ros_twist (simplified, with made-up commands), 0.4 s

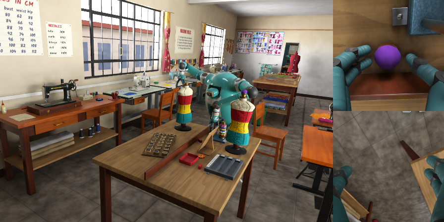R 294 -334 1073, 1 0 -100, 0 100 0, 118, tips 0 -68 145, 12 67 146, -12 67 146. L 371 272 800, 0 0 -100, 95 31 0, 54, tips 0 36 145, 12 -35 147, -12 -35 147. Base. Camera 1797 1561 1492, -55 -79 -27, -82 56 5

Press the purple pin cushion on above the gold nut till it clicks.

right_twist: {linear: {x: 0.000, y: 0.000, z: 0.000}, angular: {x: 0.00, y: 0.00, z: 0.00}}
right_gripper: {position: 0.119}
right_thumb: {thumb_x: 0.000, thumb_y: 0.000, thumb_z: 0.000}
right_index: {index_x: 0.000, index_y: 0.000, index_z: 0.000}
right_middle: {middle_x: 0.000, middle_y: 0.000, middle_z: 0.000}
left_twist: {linear: {x: 0.000, y: 0.000, z: 0.000}, angular: {x: 0.00, y: 0.00, z: 0.00}}
left_gripper: {position: 0.030}
left_thumb: {thumb_x: 0.000, thumb_y: -0.032, thumb_z: 0.000}
left_index: {index_x: 0.000, index_y: 0.029, index_z: 0.000}
left_middle: {middle_x: 0.000, middle_y: 0.031, middle_z: 0.000}
cmd_vel: {linear: {x: 0.000, y: 0.000}, angular: {z: 0.000}}
